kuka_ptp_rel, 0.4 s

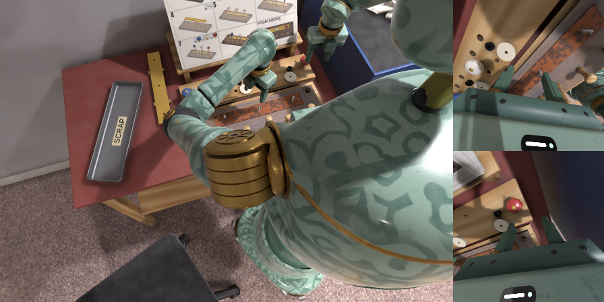R joints 102 21 -129 87 -97 63 -130, 497 -140 91, 1 0 -100, -10 -99 0, 54. L joints 48 22 -60 102 95 -131 51, 419 97 78, 0 0 -100, -85 -53 0, 57. Torso joints 369. Base. Camera -84 284 865, 38 -6 -92, -22 -98 -3

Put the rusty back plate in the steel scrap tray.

R: PTP_REL {A1 -0.12, A2 -0.04, A3 -0.01, A4 -0.12, A5 0.00, A6 -0.04, A7 -0.04}
L: PTP_REL {A1 -2.25, A2 0.65, A3 -1.35, A4 5.15, A5 0.29, A6 -1.59, A7 -18.30}
